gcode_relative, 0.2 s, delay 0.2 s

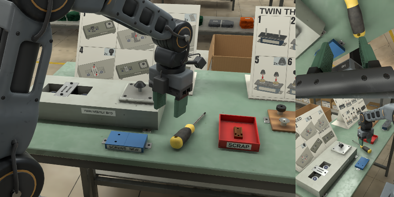R 397 -258 102, 0 1 -100, -53 -85 -1, 52. Base. Camera -324 -314 516, 87 13 -48, 15 -99 -1

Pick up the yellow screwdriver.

G91 G1 X-0.9 Y-2.6 Z-16.8 A0.3 B-0.2 C1.1 S52.3
